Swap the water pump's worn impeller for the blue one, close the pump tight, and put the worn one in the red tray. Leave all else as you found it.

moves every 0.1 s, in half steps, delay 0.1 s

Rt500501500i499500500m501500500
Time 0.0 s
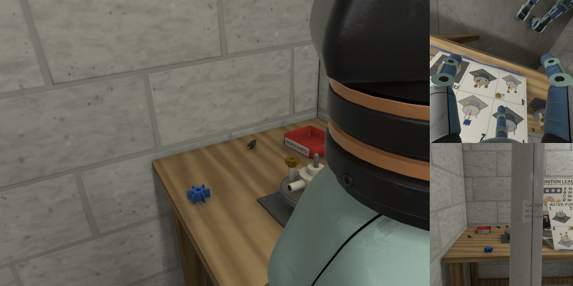C525 R515551270501600500479500598142t500418647i571541647m429541647e434459286

R494502517498522499500t500512500i490494500m510494500
R485502547498558496500
R477504571499586494500t500510499i491495499m509495499
R473504577499598494500t500507499i491495499m509495499
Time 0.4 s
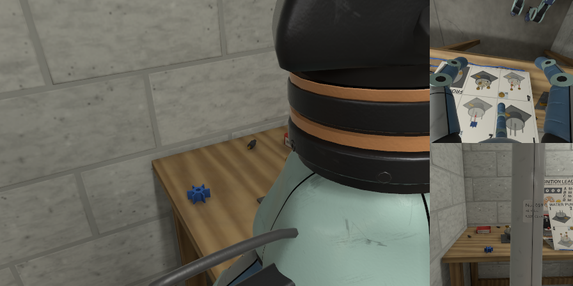C525 R512552279503600498516501599123t500430647i560535647m440535647e430458287

R473504580499602494500t500506500i490495500m510495500
R472504582500604493500t500505500i490494500m510494500
R472506582503604492500t500506500i489494500m511494500
R472506582504604490500t500507500i490494500m510494500
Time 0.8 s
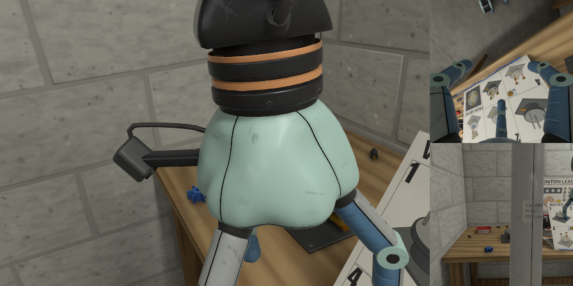C525 R507552294505600495574500567103t500437647i550529647m450529647e425457289

R472506582505606489500t500508500i490494500m510494500
R473504580505604489500t500509500i490494500m510494500
R472504582505606489500t500509500i490494500m510494500
R474506583506604487500t500509500i490494500m510494500
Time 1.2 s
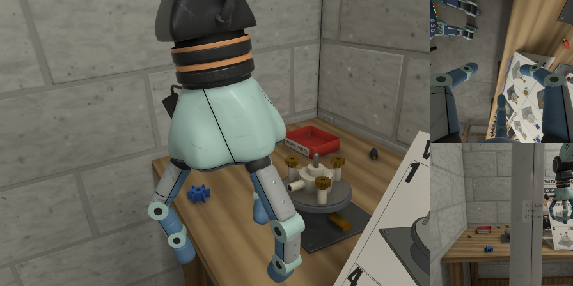C525 R501554312508599492600491495077t500447646i538522647m462522647e422456289

R474506583509604486500t500511500i490494500m510494500
R472506582510604485500t500512500i490494500m510494500
R472504582510604485500t500512500i495497500m504497500
R473504580510600485500t500512500i496498500m504498500
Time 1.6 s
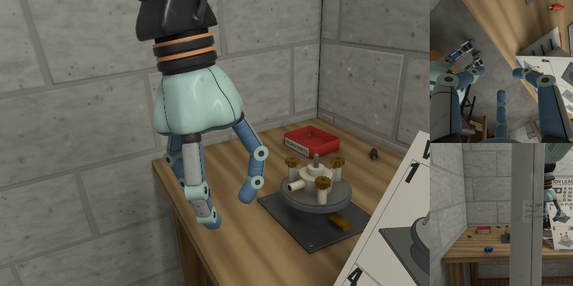C525 R495555332512599489559484421048t500463647i525514647m475514647e424457292

R477506571510590485500t500501499i498499499m503499499
R482504559509576486500t500510497i484491494m517491494
R487502539507550493500t500504500i499500500m501500500
R494502517504522498500t500513496i486492493m513492493
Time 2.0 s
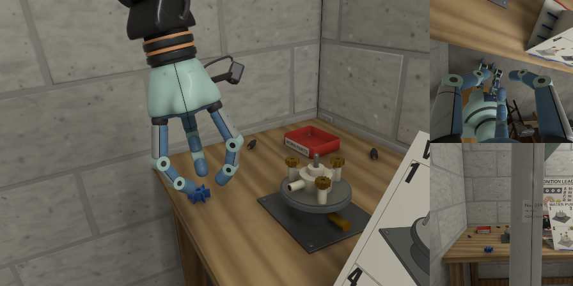C525 R491556344514598486510485402029t500471645i517510644m483510644e427458295

Rt500500502i507504503m493504503
Rt500498502
hold
B502502500
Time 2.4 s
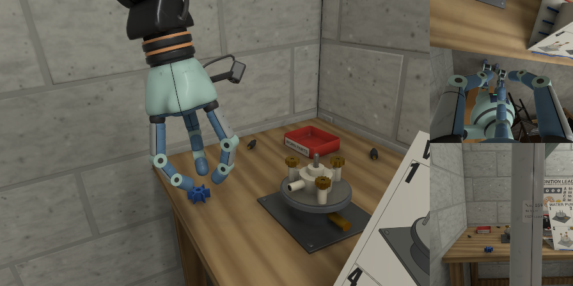C525 R491556345514598487505486401035t500473647i522513647m478513647e427458296

Rm498501500 B508507500
R502500501 B516513500
R504502505500500500500 B524519500
B530525500
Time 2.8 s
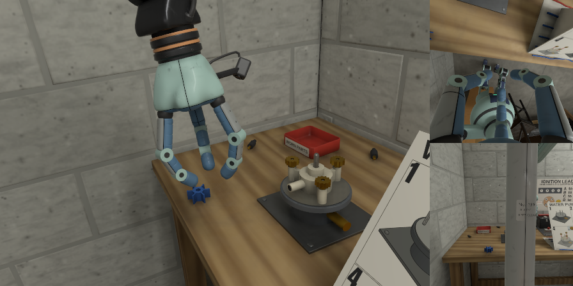C525 R494555350514598487505486401038t500473647i523513647m477514647e430458300

B536529500
B539532500
B542534500
B543535500
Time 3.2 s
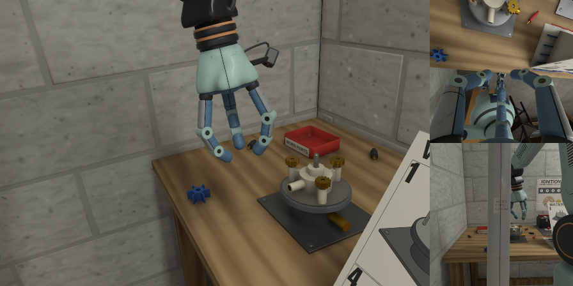C525 R507556366514598487505486401038t500473647i523513647m477514647e442458314

B541534500
B538532500
B535529500
B530525500
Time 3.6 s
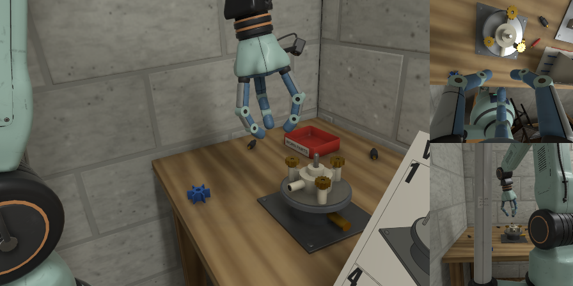C525 R522556386514598487505486401038t500473647i523513647m477514647e459458336

B524519500
B516513500
B508506500
hold
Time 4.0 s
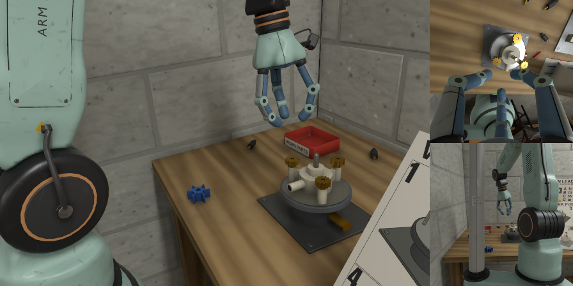C525 R529556394514598487505486401038t500473647i523513647m477514647e465458344

hold
hold
hold
R502504501
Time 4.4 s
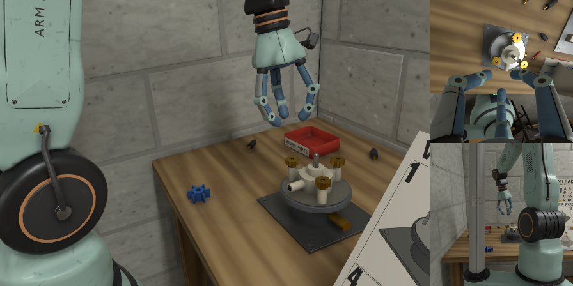C525 R528556393514598487505486401038t500473647i523513647m477514647e465458344

R503524499
R504546500500498500500
R509564501
R509574501501498498500
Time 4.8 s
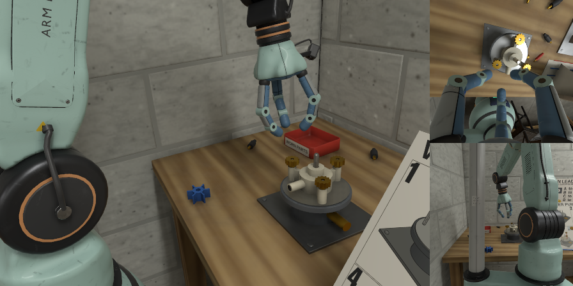C525 R530565393514598487506486401038t500473647i523513647m477514647e469459347

R504570500501498498500
R501558498
R501544498
R500530500
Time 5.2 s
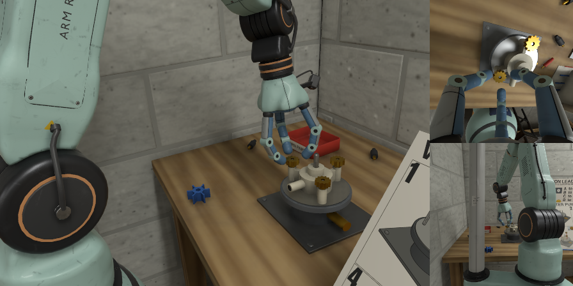C525 R530577393515598487506486401038t500473647i523513647m477514647e473462351

hold
R500504500
R500500500
hold
Rt500506500i495497500m505497500
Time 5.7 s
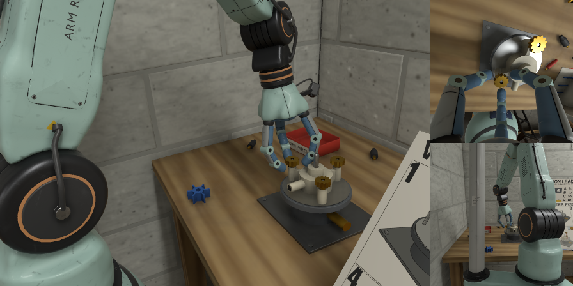C525 R530579393515598487506486401038t500473647i523513647m477514647e475462353

R499500502500498500500t500511500m510494500
R499500502500496500500t500506500i495497500m509495500
R500498500499494502500t500506500i495497500m505497500
Rt500503499i498499499m501499499
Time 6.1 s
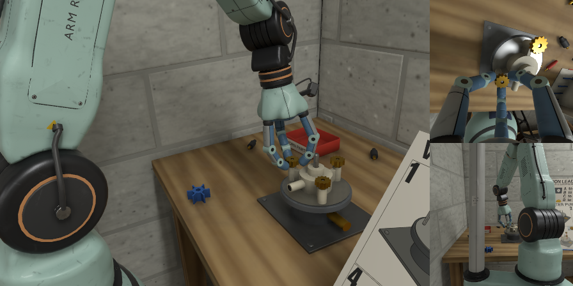C525 R530579394515598488509486401024t500480647i518511647m484509647e475462353

R500500500500496500500t500511495i489493494m511494494
R500500500497488501500t500518491i481489488m520489488
R500500500491452506500t500516492i482489490m518490489
R500498500486414510500i483489490m518490489
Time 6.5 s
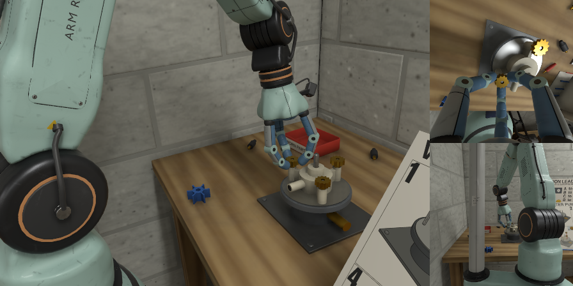C525 R530579394515598487518485403020t500482647i516510646m485508646e475462353

R498498499484396514500t500516492i482488489m519489488
R498498499484392514500t500518491i480486487m522488486
R500498500483392515500t500520489i477484484m524486483
R500498500483392515500i476484484m526485482
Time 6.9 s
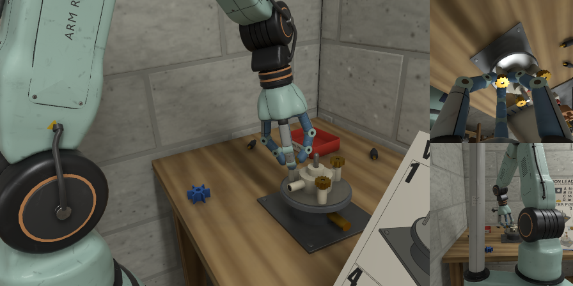C525 R530579394515598488586481454020t500483646i516510646m485508646e475462353

R500498500483392515500t500520489i477484485
R498498499483390513500i478484485m527486481
R498498499483392513500
R498498499482392514500i480483486m528487481
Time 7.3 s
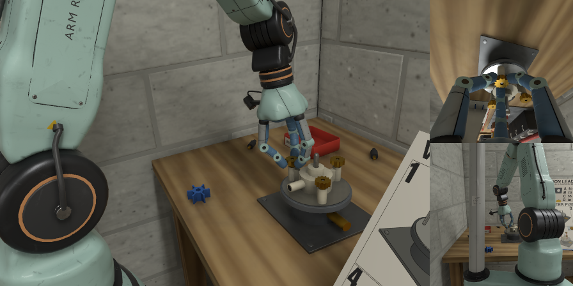C525 R530580394515598488597488523019t500483646i514511645m484508647e475462353

R498498499482392514500
R498496499483392515500
R498496499483392515500i482483488
R498498499483392513500m529487480
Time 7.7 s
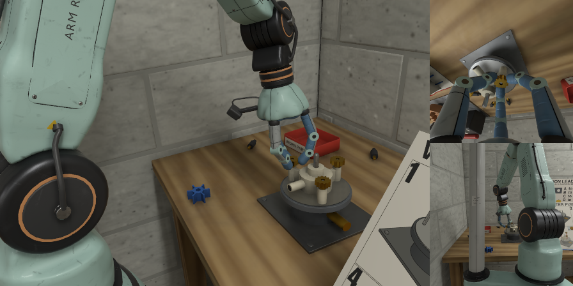C525 R530579394514598488550503586019t500483646i513511644m483507647e475462353

R498498499483392513500
R498498499482392514500
R498498499482390514500
R498498499483392513500t499521488i483484489m529488480
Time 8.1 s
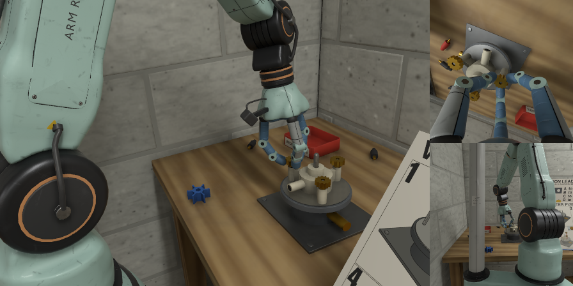C525 R531579394514598488471516594019t500482647i514509644m484507646e475462353

R498498499483392513500
R498498499483392513500
R497498498483392513500t499522488i481486488m527488482
R498498496483392513500
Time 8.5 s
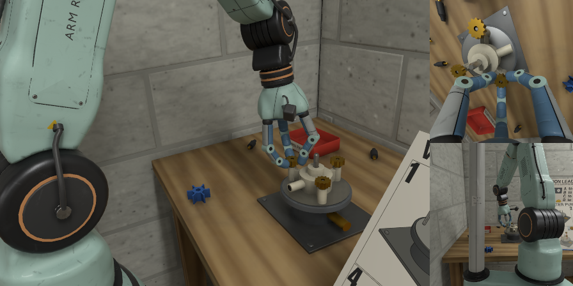C525 R531579394515598488411518542019t500482647i517507645m486508645e475462353

R498498496482392514500t499522488i478487487m524487484
R498498496482392514500
R499498497483392513500
R499498497485400512500t499522487i476487485m523486484
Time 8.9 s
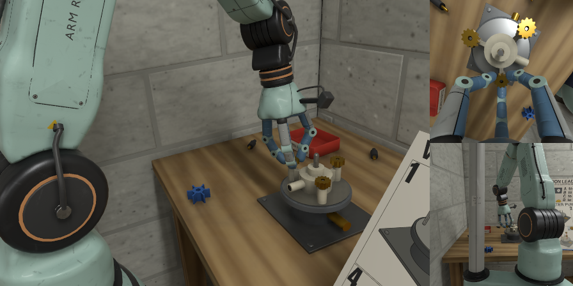C525 R530579394514598487408509462019t500482647i517508646m487509645e475462353

R499498497490436508500
hold
hold
hold
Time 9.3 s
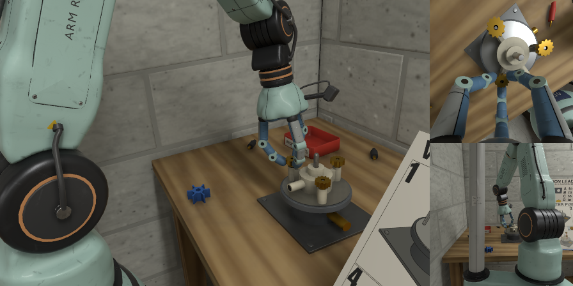C525 R530579394515598488429502430019t500482646i517509646m487509645e475462353

R499496497t500511495i487492493m512492493
R499494497501508498500t500501500i499500500m501500500
R498486499507548493500t500498500i502501500m499501500
R498480503513590487500t500497500i504502500m497502500
R498484503516610486500t500498499
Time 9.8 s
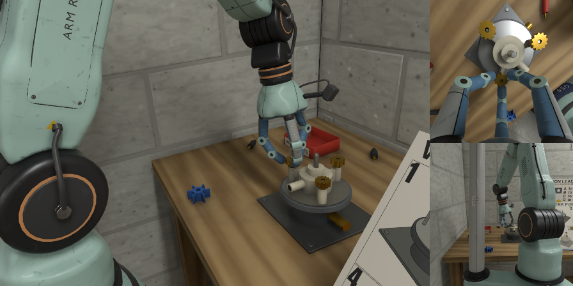C525 R530577394515598488414507449024t500479647i519509647m485510646e474462352

R500496500516614486500m497501500
R502500501517614485500t500498500i501502500m497501501
R502500501517614485500t500498500m497501501
R500500500517612485500m497501501
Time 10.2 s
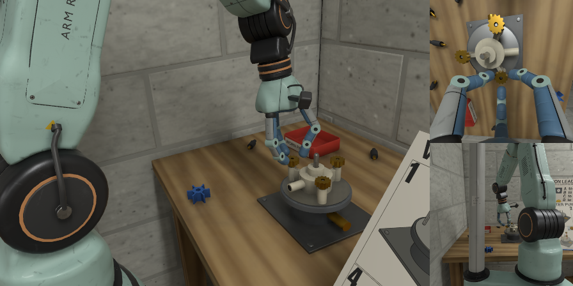C525 R530576394515598487407518531030t500477646i521511647m482511646e473462352

R500502500517612485500
R500500500518614486500
R500500500518614486500
R500500500517614485500
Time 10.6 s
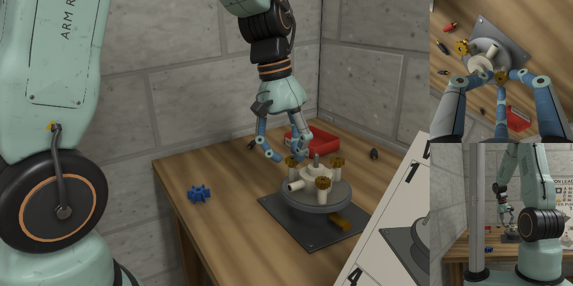C525 R530576394515598488464517592032t500476646i522512647m479512646e473462352

R500500500517614485500
R500500500518612486500
R500500500518612486500
R500500500516612486500
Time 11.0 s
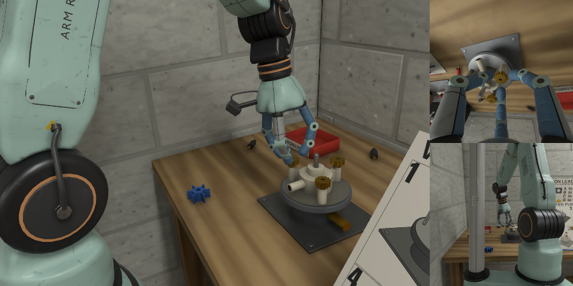C525 R530576394515598488547504588032t500476646i522512647m479512646e473462352

R500500500516612486500
R500500500517614485500
R500500500520614484500
R500500500518612486500
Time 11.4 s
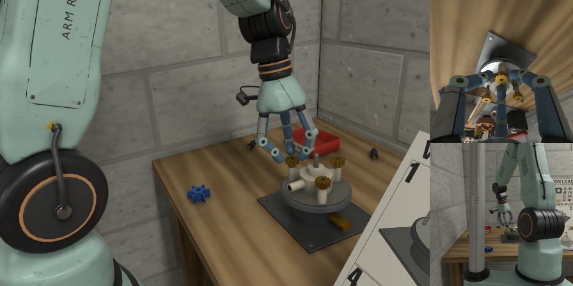C525 R530576394515598487597489523032t500476646i522512647m479512646e474462352

R500500500517614485500
R500504500517612485500
R501508498517614485500
R502512497517614485500
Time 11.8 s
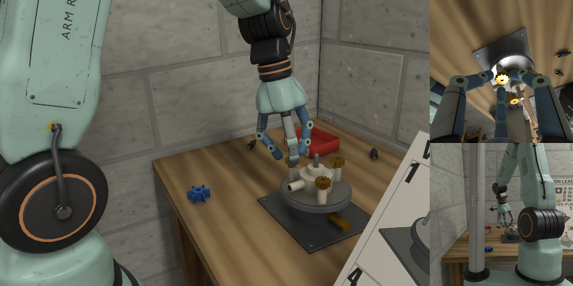C525 R530577394515598487579481442032t500476646i522512647m479512646e474462352

R504514498516606486500
R501510498511566490500
R500504500505524496500
hold
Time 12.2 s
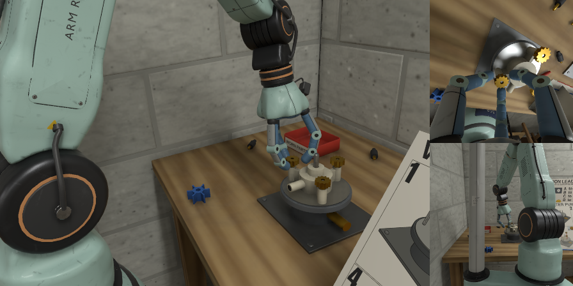C525 R531579394515598487529484406032t500476646i522512647m479512646e475462353

hold
R500500500500496500500t500504500i495497500m504498500
R500502500499496502500
R500502500499496502500t500504500i495497500m504498500
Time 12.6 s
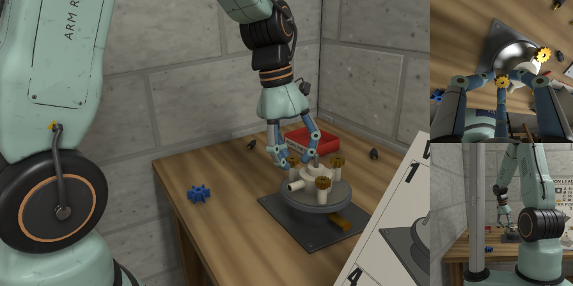C525 R530579394515598488530484406028t500478646i520511647m481511647e475462353

R500500500497488501500t500504500i495498499m504498500
R498500499492450505500t500502500i498499499m502499500
R498500499485410512500t500507497i489494494m510494495
R500500500483392515500t500514492i480487487m520489488
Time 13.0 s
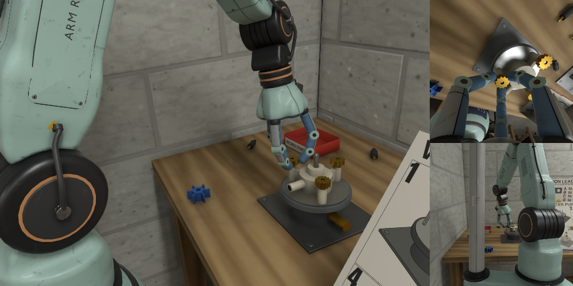C525 R530579394515598487553481418023t500481647i517511647m483509647e475462353

R500500500483388515500t500520489i473483481m526486482
R500498500483388515500i475483483
R500498500483386515500m526487483
R498498499483386515500t500518490
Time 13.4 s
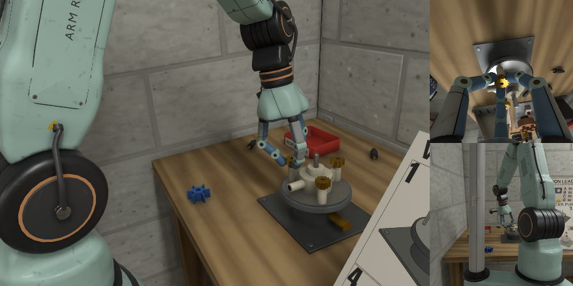C525 R531579394515598488598484487019t500483645i514510645m484508646e475463353

R498498499482388514500i477484484m527488482
R498498499482388514500
R498498499482388514500i478483485m527489482
R498498499482388514500
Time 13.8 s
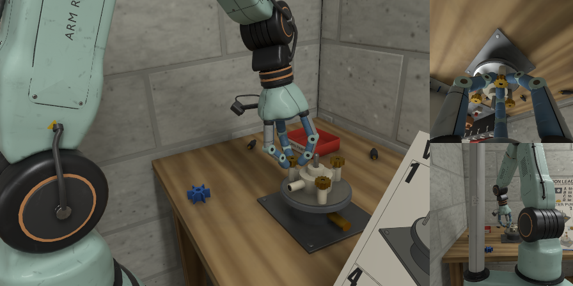C525 R531579394515598488575497566019t500482645i514510645m483507646e475462353

R498498499482386514500i479483486m528489482
R500498500482388514500
R500498500482388514500
R500498500482388514500i480485487
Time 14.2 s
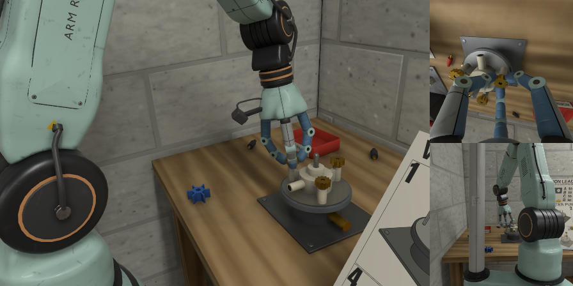C525 R530579394515598488490513599019t500482646i514508645m484507646e475462353

R500498500482386514500
R500498500482386514500
R498498499482388514500
R498498499483388513500t500520489i477487486m525489484
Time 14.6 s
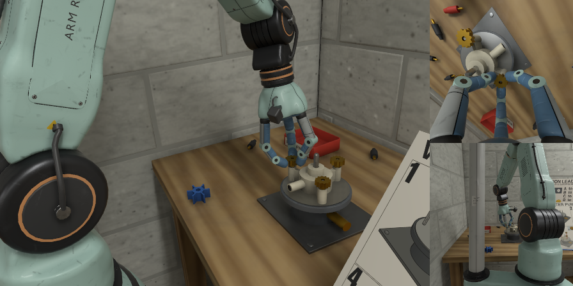C525 R531579394514598488425519564019t500481646i516507645m485508645e475462353

R498498499483386513500
R498498499482386514500
R498498499482388514500i475487485m522488486
R498498499483388513500
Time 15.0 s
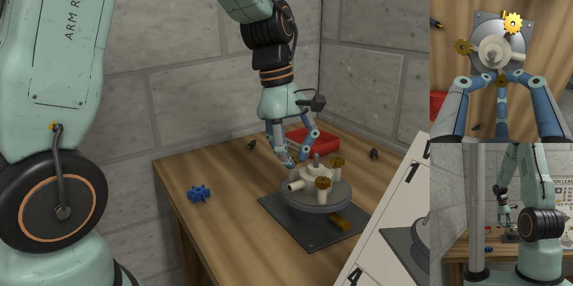C525 R530579394514598488402512484019t500481646i517507646m487509644e475462353

R501498498485396512500t500520489i474487484
R501498498490434508500
Ri473487482m521487486
hold
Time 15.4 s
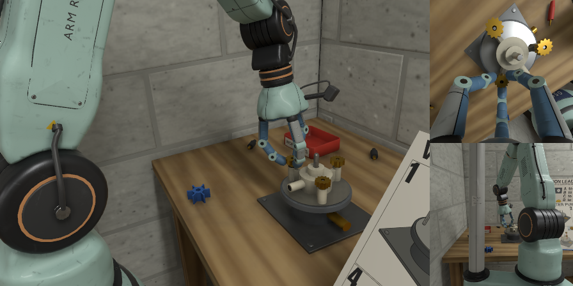C525 R530579394515598488429502430019t500482645i517507647m487509644e475462353

Rt500514493i479491488m514490492
Rt500510495i485493492m511492495
R500498500t500504499i495497498m504497499
R499494502501508498500t500499500i501500500m500501500
R497488501506546494500t500497500i503501500m498501500
R496482502512588489500t500497499i502502499m498501499
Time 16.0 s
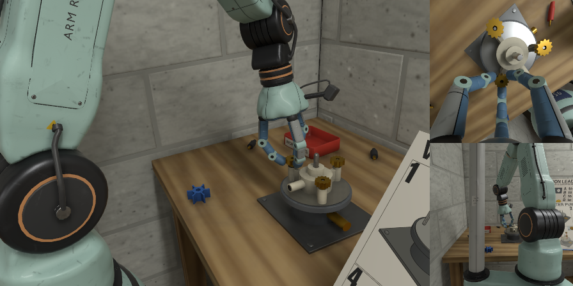C525 R530579394515598488427503432022t500481646i519508648m485510645e474462352

R498486503517610485500
R499496502517614485500t500499500i503503500m498501500
R500500500516614486500t500499501i502502500m497501501
R500500500517614485500t500498501i501502500m496501502
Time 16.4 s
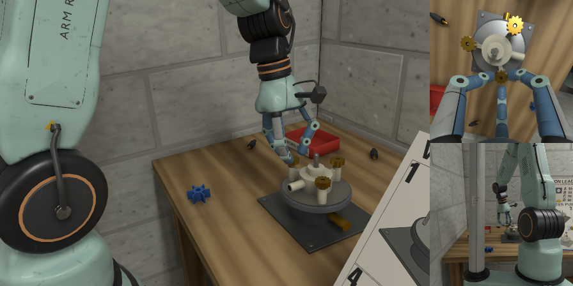C525 R530576394515598488401515499028t500478645i521510647m484511645e473462352

R500500500517614485500
R500500500518614486500i499501500
R502500501518612486500m499500500
R500500500517612485500
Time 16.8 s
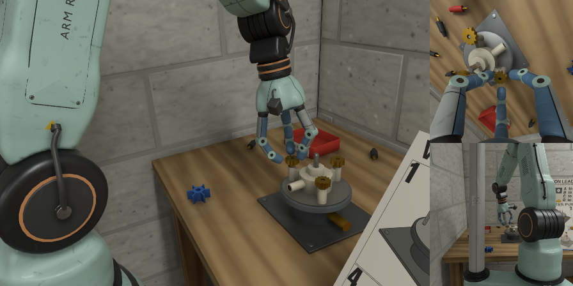C525 R530576394515598488446518582032t500476646i521512647m480512646e473462352

R500500500516612486500
R500500500517614485500
R501500498517614485500
R500500500518614486500
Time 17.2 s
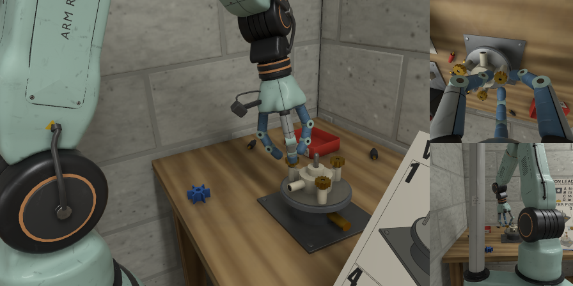C525 R530576394515598487517510598032t500476646i521512647m479512646e473462352

R500500500518614486500
R500500500517612485500
R500500500517612485500
R500500500518612486500
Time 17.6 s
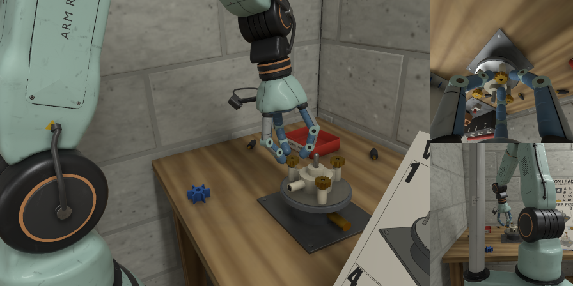C525 R530576394515598487585494552032t500476646i521512647m479512646e473462352

R500500500518614486500
R500502500517614485500
R500504500517612485500
R501508498517612485500
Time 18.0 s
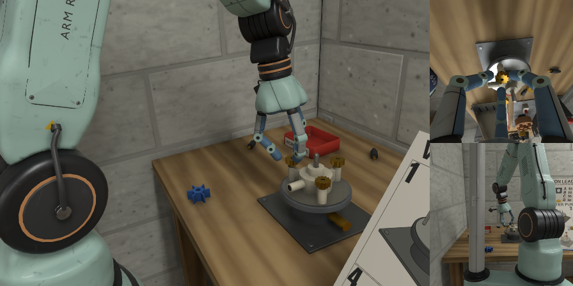C525 R530576394515598487590481460032t500476646i521512647m479512646e473462352

R502512497517612485500
R502514497516604486500
R501510498510566492500
R500504500504524498500
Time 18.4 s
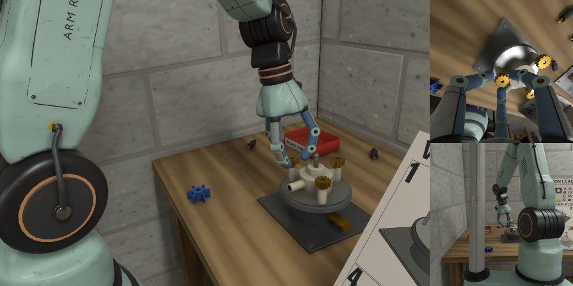C525 R530579394515598487533483407032t500476646i521512647m479512646e475462353

R499500502501504498500
hold
R500500500
Rt500504500i495497499m504498500
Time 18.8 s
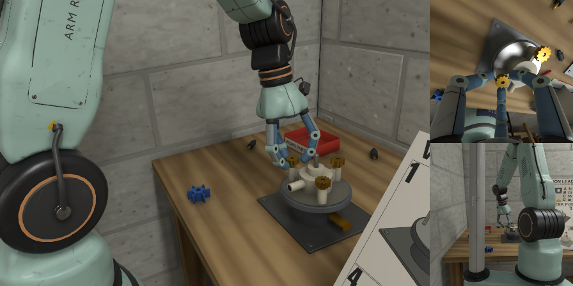C525 R530579394515598487529484406032t500476646i521512647m479512646e475462353

R501500498500498500500
R501500498499496502500t500504500i496497500m504498500
R500500500499496502500t500504500i501500500m504498500
R500500500499488502500t500502500m503498500
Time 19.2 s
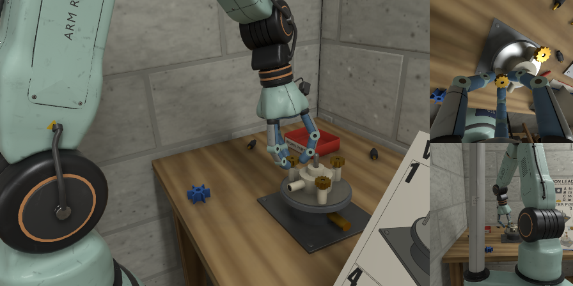C525 R530579394515598487530483406025t500480646i518510647m483510646e475462353

R500500500494450506500t500505498i491495496m508495496
R500500500486410510500t500510495i484491492m514492492
R500500500482392514500i486492493
R500500500482388514500t500511495i485491492m516493491
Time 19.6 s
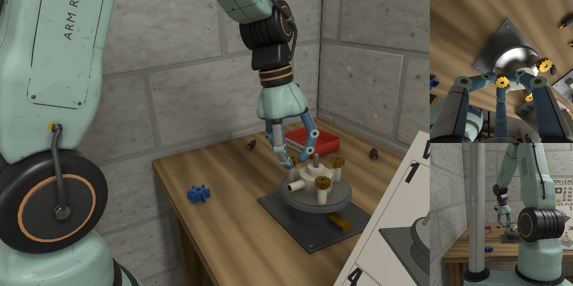C525 R530579394515598488569480431021t500482646i516510646m484508646e475462353

R500500500483388515500t500513494i483489491m519491489
R500500500483386515500t500514493i482488489m522490487
R500500500483386515500t500516491i480486487m524488484
R500498500482388514500t500518490i478485486m527487482
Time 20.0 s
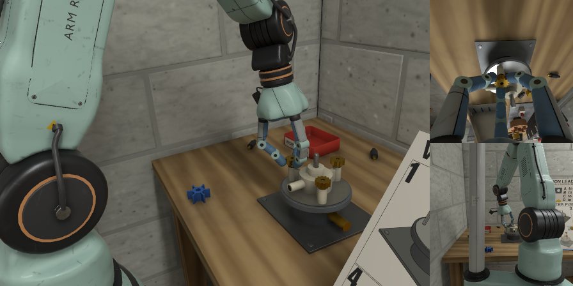C525 R531579394515598488599485498020t500482646i515510645m484508646e475462353

R499498502482388514500
R499498502482388514500i479486487m527488482
R500498500482388514500i480486488
R500498500482386514500
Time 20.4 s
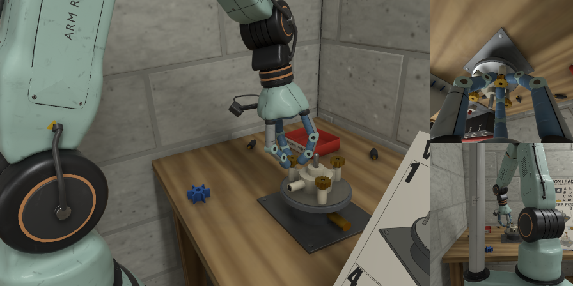C525 R531579394515598488568499573019t500482646i514509644m483507646e475462353

R500498500482388514500
R500500500482388514500
R500500500482386514500t499519490i481486489m528489482
R500500500482386514500
